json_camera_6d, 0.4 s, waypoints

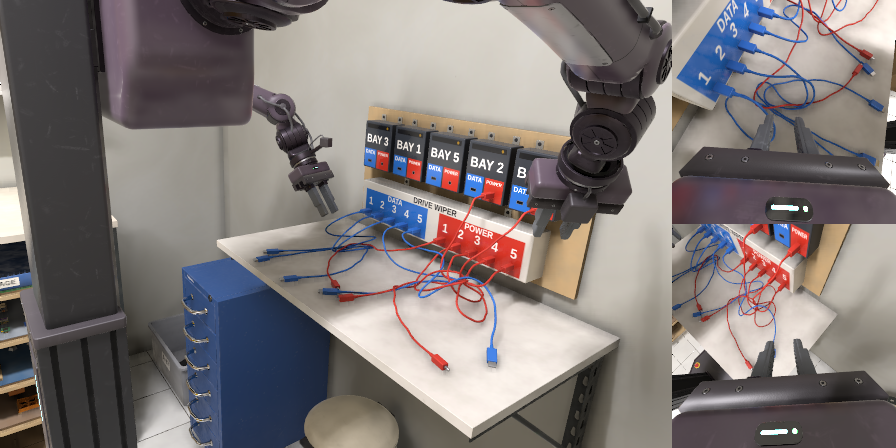R 308 6 702, 5 56 83, 99 9 -13, 27. L -20 -36 1240, 45 89 -10, -61 23 -76, 30. Base. Camera 453, 5 -95 -31
{"right": {"position": [0.308, 0.006, 0.702], "rotation": [0.145, -0.823, 0.549, 0.988, 0.090, -0.126], "gripper": 0.027}, "left": {"position": [-0.020, -0.036, 1.240], "rotation": [0.649, -0.402, -0.647, -0.614, 0.225, -0.756], "gripper": 0.030}, "base": [0.000, 0.000, 0.000]}

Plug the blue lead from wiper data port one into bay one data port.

{"right": {"position": [0.309, 0.006, 0.702], "rotation": [0.145, -0.824, 0.548, 0.988, 0.090, -0.126], "gripper": 0.027}, "left": {"position": [-0.043, -0.025, 1.232], "rotation": [0.363, -0.345, -0.866, -0.904, 0.095, -0.416], "gripper": 0.030}, "base": [0.000, 0.000, -0.001]}
